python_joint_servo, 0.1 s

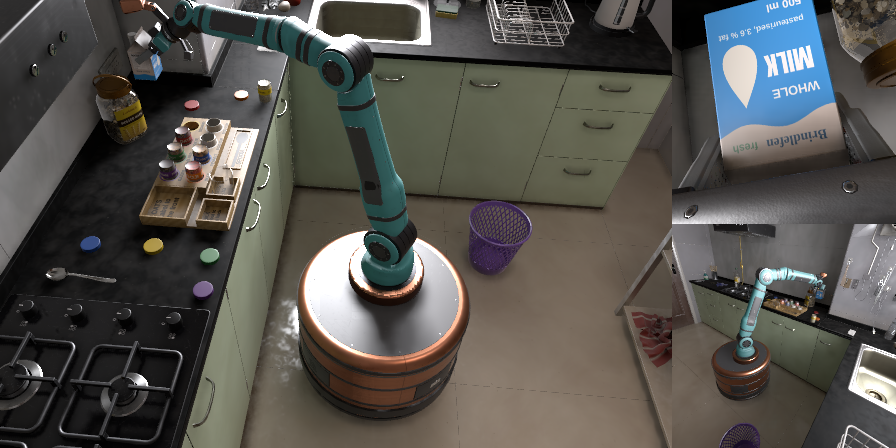R joints -66 14 83 37 39 -48, 356 855 1040, -5 80 -60, -100 -6 0, 70. Base. Camera -1121 21 1953, 68 9 -73, 15 -99 2
arm.servo_j([-1.146, 0.248, 1.454, 0.639, 0.674, -0.837])
arm.gripper.move(0.070)
base.move(0.000, 0.000, 0.000)

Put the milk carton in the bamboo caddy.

arm.servo_j([-1.152, 0.123, 1.566, 0.623, 0.682, -0.817])
arm.gripper.move(0.067)
